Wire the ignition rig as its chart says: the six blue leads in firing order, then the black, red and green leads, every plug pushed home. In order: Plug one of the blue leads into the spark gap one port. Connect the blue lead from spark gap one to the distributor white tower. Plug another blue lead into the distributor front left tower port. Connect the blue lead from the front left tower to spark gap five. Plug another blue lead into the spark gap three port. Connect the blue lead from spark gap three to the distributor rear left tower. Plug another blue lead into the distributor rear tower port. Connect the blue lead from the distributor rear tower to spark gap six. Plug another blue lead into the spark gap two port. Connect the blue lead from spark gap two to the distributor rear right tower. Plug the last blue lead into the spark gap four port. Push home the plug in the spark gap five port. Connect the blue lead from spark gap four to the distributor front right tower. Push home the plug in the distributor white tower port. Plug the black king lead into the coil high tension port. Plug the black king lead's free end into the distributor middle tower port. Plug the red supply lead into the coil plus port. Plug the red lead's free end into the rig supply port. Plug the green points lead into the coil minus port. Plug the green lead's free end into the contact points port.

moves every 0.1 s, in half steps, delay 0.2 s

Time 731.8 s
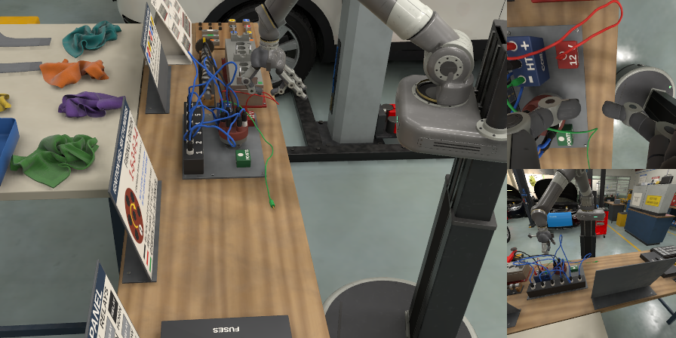C537 R517755696500600503600500501027t500474658i530625657m500524660r470625657e552619631

hold
hold
hold
R506500489t500499500m500501500
R511498475500498500500
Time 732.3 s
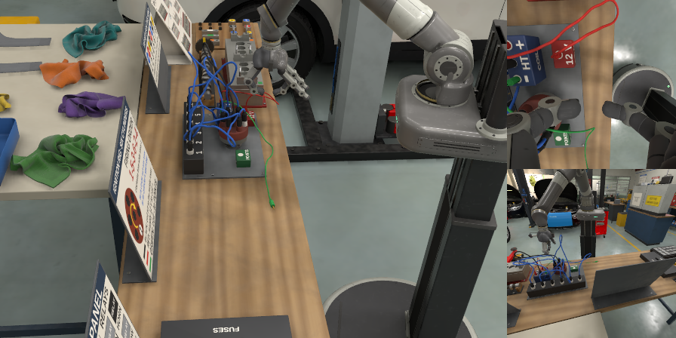C537 R518755696500600503600500501027t500474658i530625657m500524660r470625657e552618631

R520496452498496501500
R528496430496496500500e521464479
R531496418493494499500
R530498410491494500500
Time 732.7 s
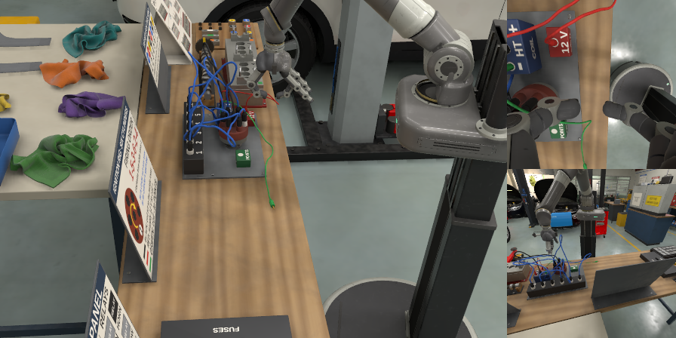C537 R521755688500600502600500503028t500473658i530625657m500525660r470625657e554615628

R525502403490494498500
R517506400488494497500
R507508398488494497500
R502510398486494498500
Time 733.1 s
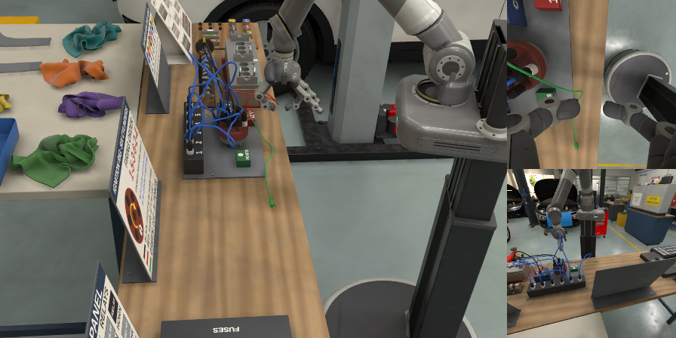C537 R528755668501600495600500507028t500473658i530625657m500525660r470625657e559607622

R502512396485494496500
R500512397485494496500
R497514401485494496500
R496518403483494497500
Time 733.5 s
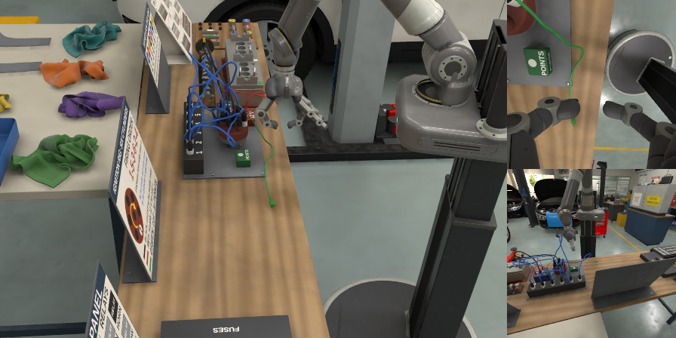C537 R528757645503599486599498512028t500473658i530625657m500525660r470625657e560605616

R494524413486496498500
R491530425486496498500
R485534432485496496500
R483536438485498496500e471534509
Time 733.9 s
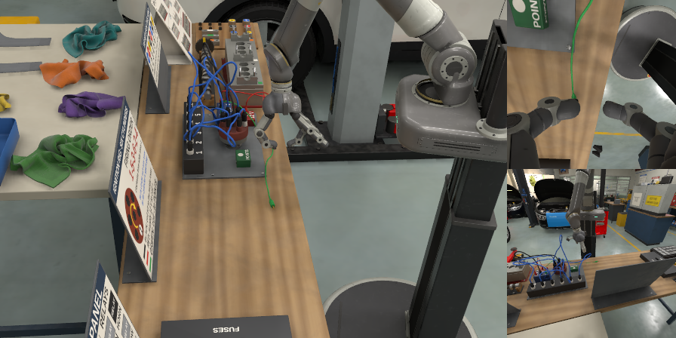C537 R527762625506597476599497516028t500473658i530625657m500525660r470625657e558607611

R483538438485498496500e473536508
R486536439486498498500e471538504
R485534443488498497500e474536501
R486530449489498496500
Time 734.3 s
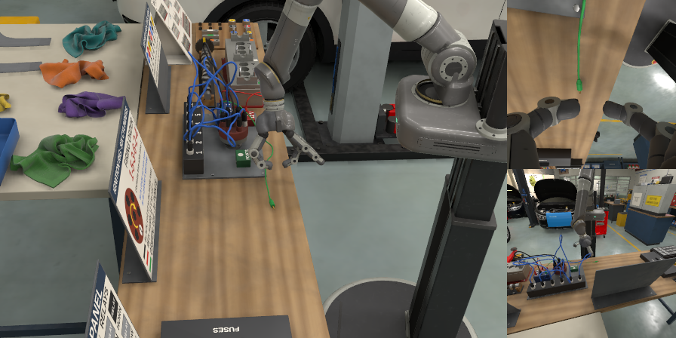C537 R524770610511593466598495518028t500473658i530625657m500525660r470625657e552614611

R492522462492498497500
R495512478496498500500
R498506490496500502500
hold
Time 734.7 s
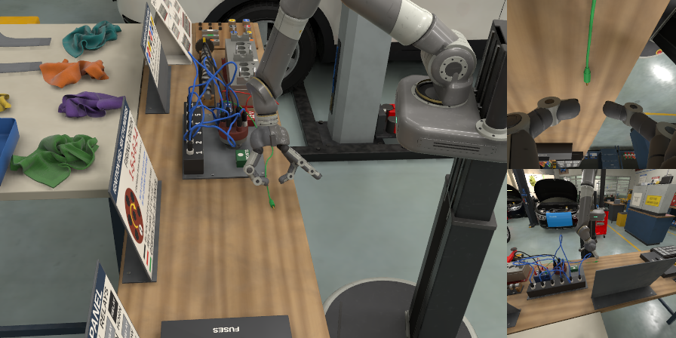C537 R522775600514590460598494520028t500473658i530625657m500525660r470625657e547621610

hold
hold
R500516500501498497500
R498534501504498494500
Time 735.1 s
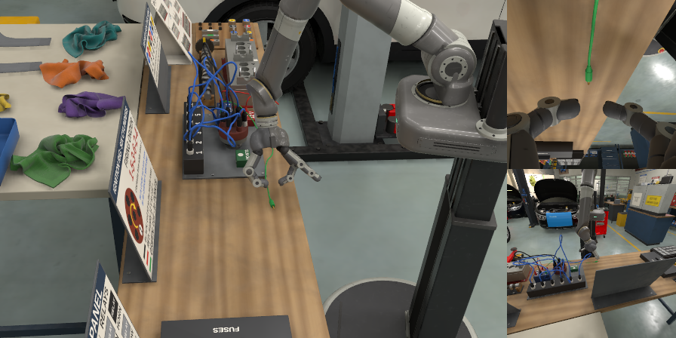C537 R522776599513590459598495520028t500473658i530625657m500525660r470625657e546622611

R497552499503498492500
R497558499503498492500
R502552499502498495500
R502538499501500497500
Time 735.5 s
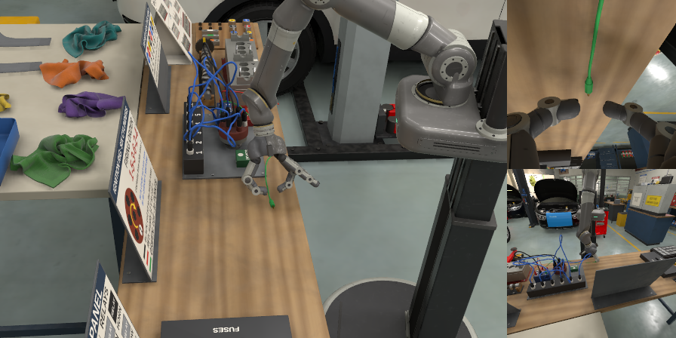C537 R521784599518590460597490522028t500473658i530625657m500525660r470625657e542629609

R502522499
R500512500
hold
hold
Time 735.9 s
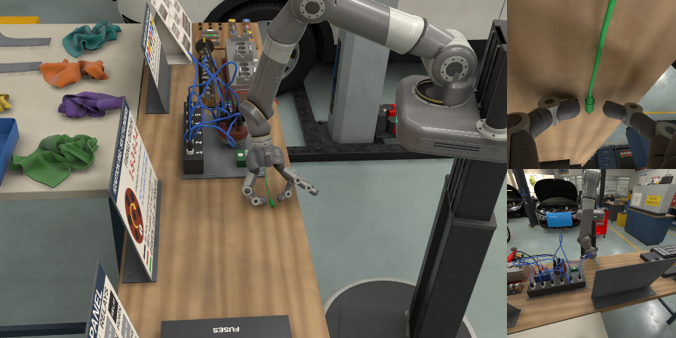C537 R521792599521590461597487522028t500473658i530625657m500525660r470625657e539637609

Rt500504501m500496500
Rm500495500
Rt500505500m500495500
Rm500495500
Rt500503500m500495500
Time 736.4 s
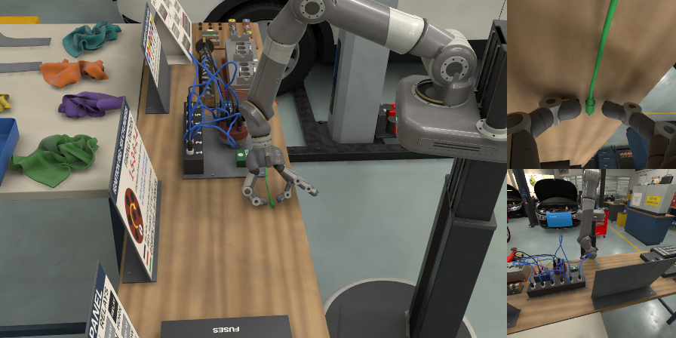C537 R521792599520590461597488522023t500476658i530625657m500522660r470625657e538637609

Rm500495500
Rt500503500m500495500
Rt500504500m500495500
Rt500504500m500495500
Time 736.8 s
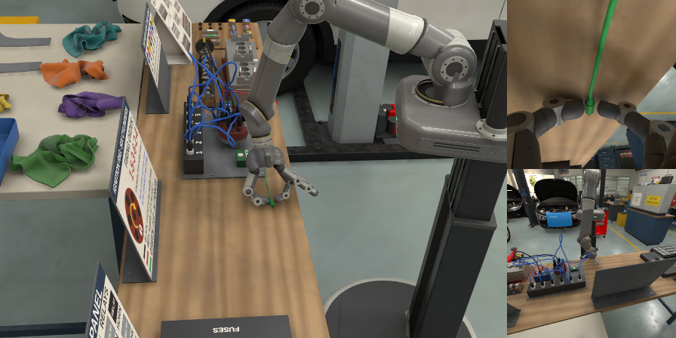C537 R521792599520590461597488522014t500479658i530625657m500517660r470625657e538638609

Rt500504500m500495500
Rt500499500m500495500
Rt500502498i500498502m500495497r500499501
Ri500496504r500497502
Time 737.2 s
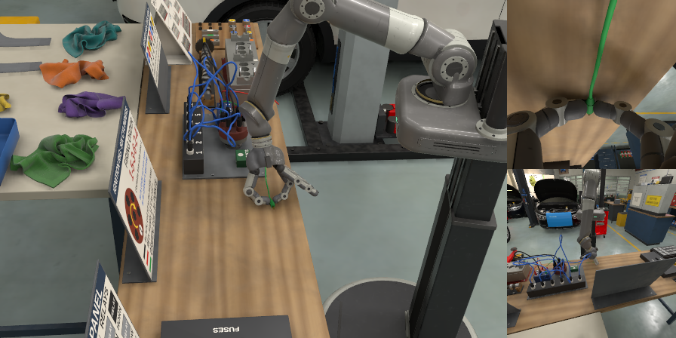C537 R522792599520590461597488522006t500482658i530625657m500512661r470625657e538638609

R500496500t500505498i500494505m500495497r500497503
R500490500i500496503r500497502
R500484500i500499501r500495504
R498480501i500496503m500493497
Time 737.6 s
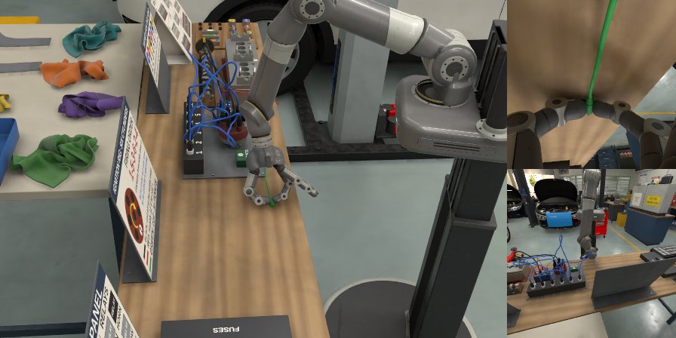C537 R522792599520590461597488522006t500482658i530622660m500511660r470622659e539637609

R497476499t500505498i500493505m500492496r500492506
R497478499i500494504m500491495r500492506
R500488500t500506497i500493505r500492506
Rt500507496i500492505m500490494r500492505
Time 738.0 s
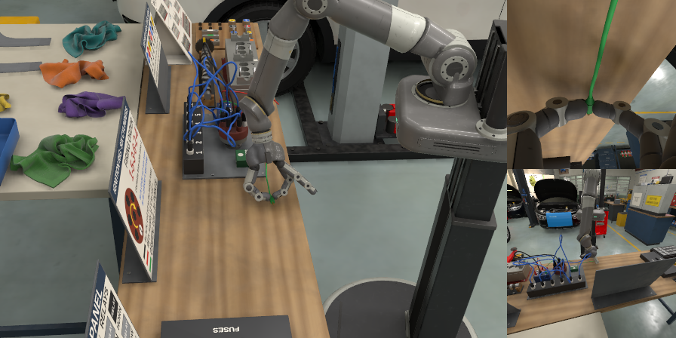C537 R521787599520590461597488522005t500482658i530616664m500511661r470617663e540634608

hold
Rt500508496i500492505m500488494r500495503
R500498500i500492505m500488493r500493504
R499492503503498503500i500492504m500487493r500493504
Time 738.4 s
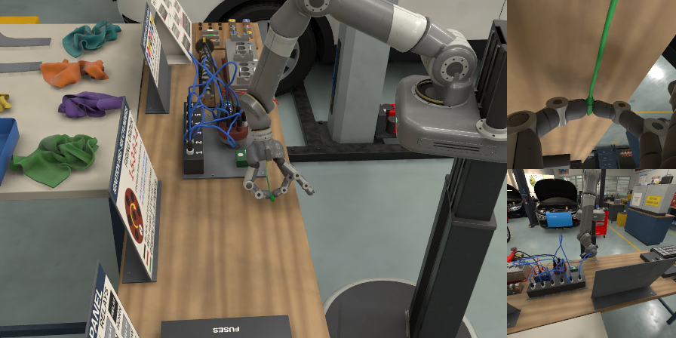C537 R521786599520590461597488522005t500483658i530608670m500511661r470607670e541633608

R500482504510494507500
R500470504517490510500t500508495i500496502r500495502
R500460504524486514500t500509495i500497502m500486492
R499460507526484515500i500497501r500496501
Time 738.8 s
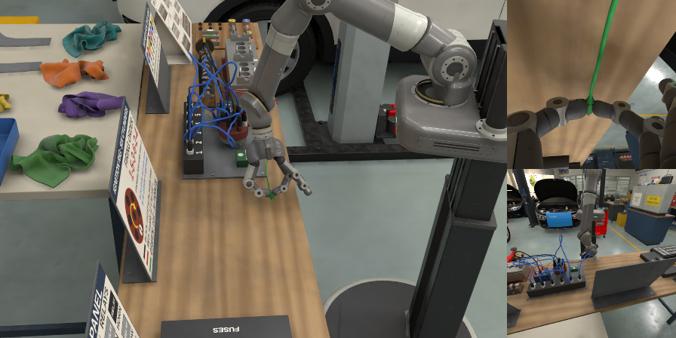C537 R521784600519592464597489523005t500483658i530599674m500511661r470600674e542630606

R498464510527482516500t500511494i500497501m500484490r500498501
R496472511527480516500t500511493i500499500m500483489
R495478509528478514500t500512493i500501499m500481489r500501500
R495482509528478514500t500513493i500503499m500481488r500502499
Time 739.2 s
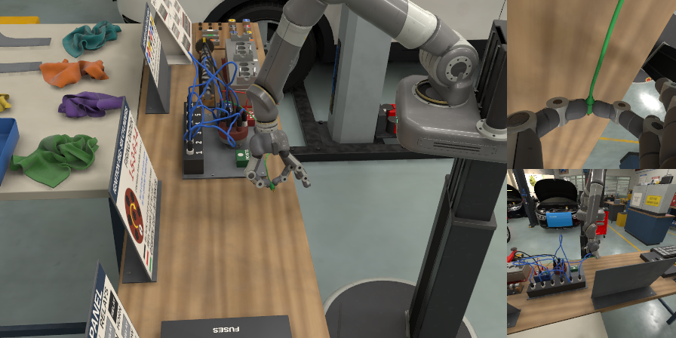C537 R521776602511598483594495533005t500483659i530595676m500511661r470595676e550618594

R495484509527478516500t500513492i500504498m500480487r500503498
R497484512526478519500i500504498r500504498
R495484513526480519500t500514491m500479486
R495488513526482519500m500478485
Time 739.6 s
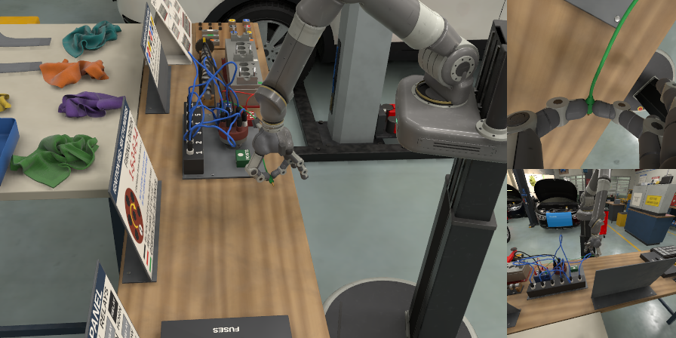C537 R519772604500600504588498548005t500483659i530597675m500511661r470597675e557613582

R493492514526482519500
R493494519529482520500t500515490i500499501m500477484r500499501
R494498520530484522500
R494500520528484523500t500516490i500498501m500476483r500497501
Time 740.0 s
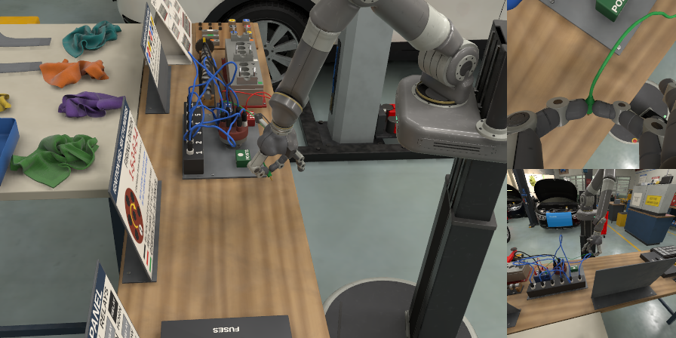C537 R518769608484596521580500560005t500483659i530600674m500511661r470600674e562612572

R492500521527484525500
R491500524527486525500t500517489i500497501m500474482r500497501e505542443
R493500527527486525500e501554438
R488502532525488526500e492566444
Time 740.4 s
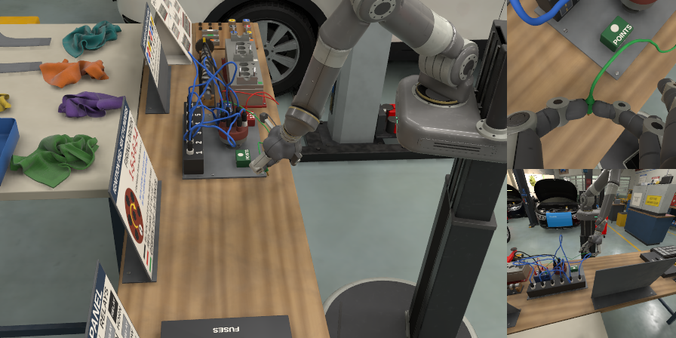C537 R515768613465586536572500570005t500483659i530598675m500511661r470597675e565617561

R485506540524490529500i500498501r500498501e485580447
R484508547525492531500e483594448
R484508551526494528500
R482510552523494527500
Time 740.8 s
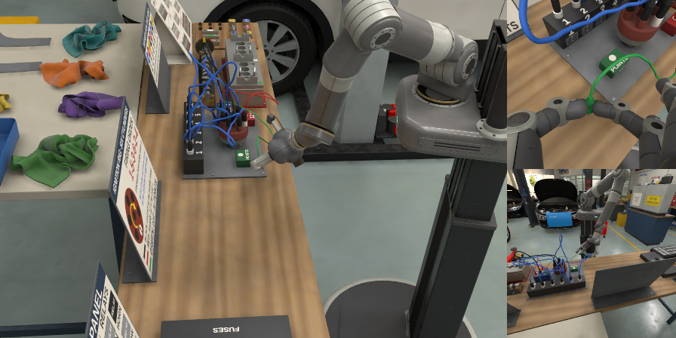C537 R512768620446570546565500576005t500483659i530596675m500511661r470596676e563629550

R479510551520496526500
R479510551517496519500
R477510547512498512500
R477512547510500508500t500516490m500476484
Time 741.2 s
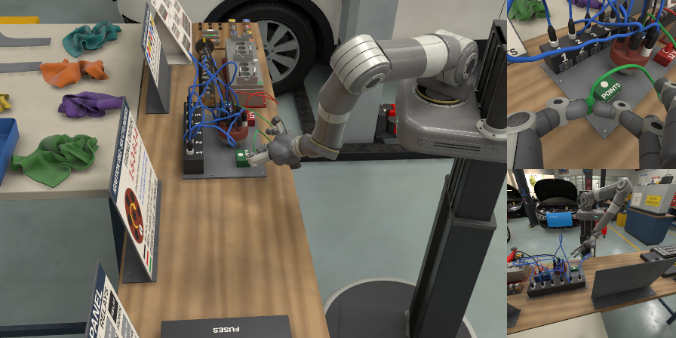C537 R507769631432550554562500579005t500483659i530595676m500511661r470595676e559651542

R477512546507500506500t500514491i500499501m500478486r500499501
R480510538506500504500t500512493i500498501m500482489r500498501
R482508534t500514492i500499500m500479487r500499500
R484506529t500511494i500498501m500484490r500498501
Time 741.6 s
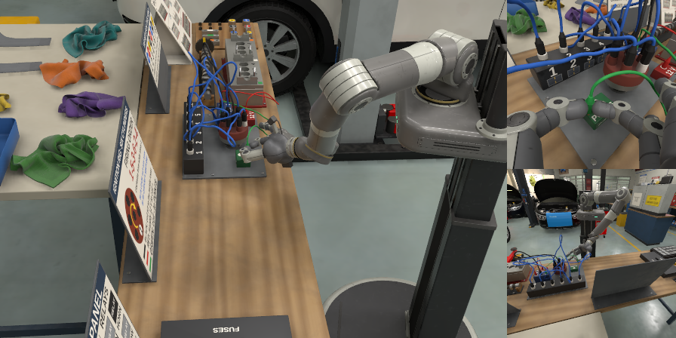C537 R502771641428541556561498579005t500483659i530594676m500511661r470595676e555663544

R487506525t500509495m500486492r500499500
R488504516i500501500r500501500e493514510
R493502510e497508503
hold
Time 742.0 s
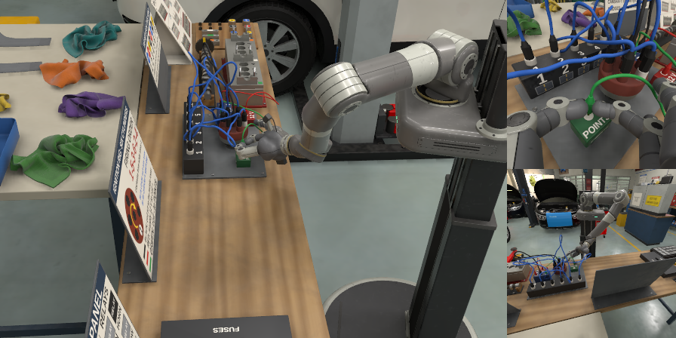C537 R498773648428539557561497579004t500483659i530593677m500511661r470593677e551667548

R501500502
hold
hold
hold
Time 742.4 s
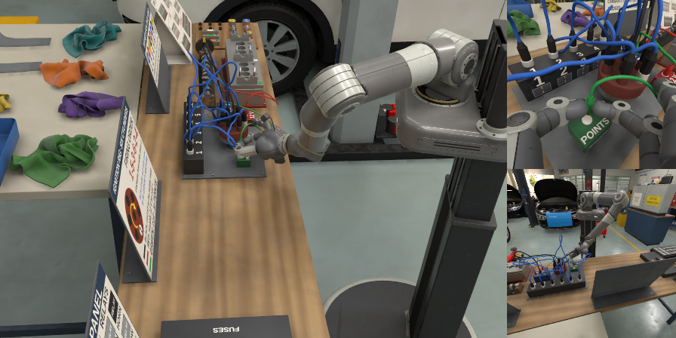C537 R497773649428539557561497579005t500483659i530593677m500511661r470594677e550668549

R499506498503500501500
R501512497504500500500
R501512497
R500508500
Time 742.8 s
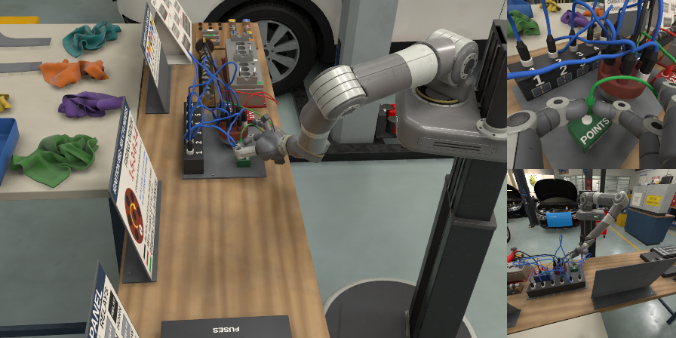C537 R497774649428538558561496579005t500483659i530593677m500511661r470594677e551669549

R500508500
R500508500
R500506500
R500506500
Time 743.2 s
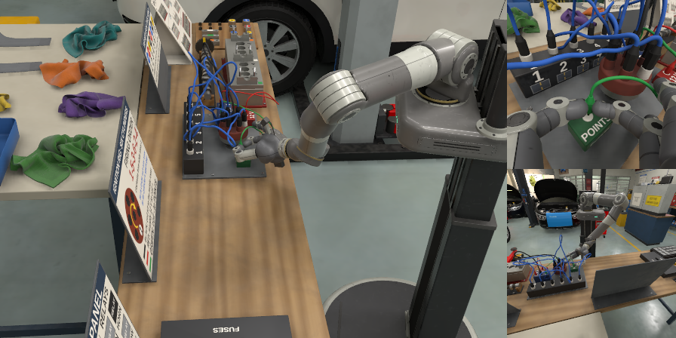C537 R497776649428538558561496579005t500483659i530593677m500511661r470594677e551672548

R500508500
R500510500
Rt500510494i500501499m500485491
Rt500511493m500482489
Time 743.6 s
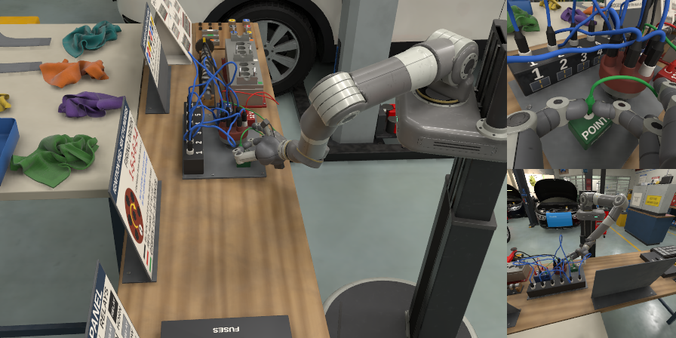C537 R497778649428538558561496579005t500483659i530593677m500511661r470594677e551673548

Rt500513492m500480487
Rt500514491m500478485
Rt500517489m500474482
R501508502m500473481
R500514500
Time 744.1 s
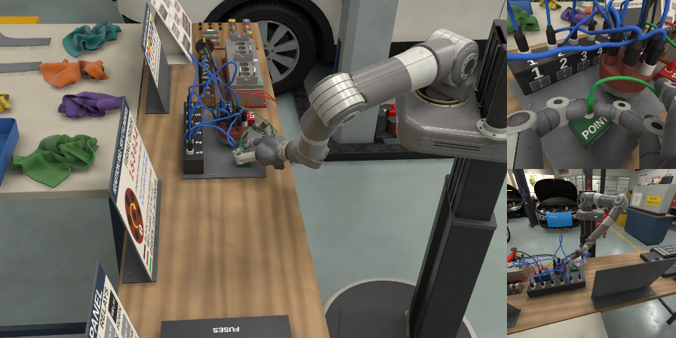C537 R497778648428538558561496579005t500483659i530594676m500511661r470594677e551674548

R500516500
R500516500
R500518500
R500520500
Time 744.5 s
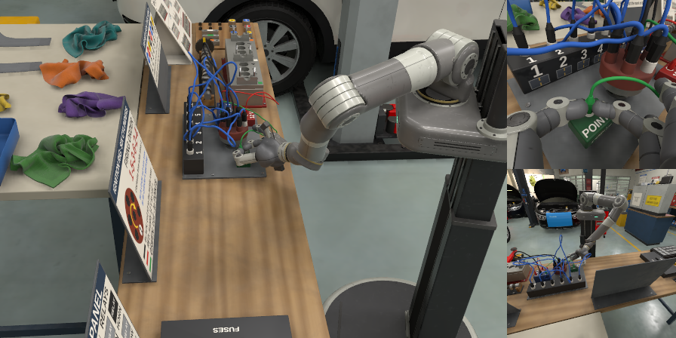C537 R497779648428537558561496579004t500483659i530594676m500511661r470594677e551675548

R500514500
hold
R500512500
R500510500
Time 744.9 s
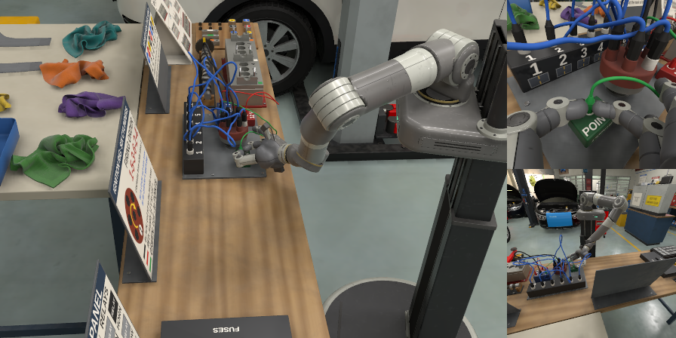C537 R497781648428537558561496579005t500483659i530594676m500511661r470594677e551677548

R500506500
R500504500
hold
hold
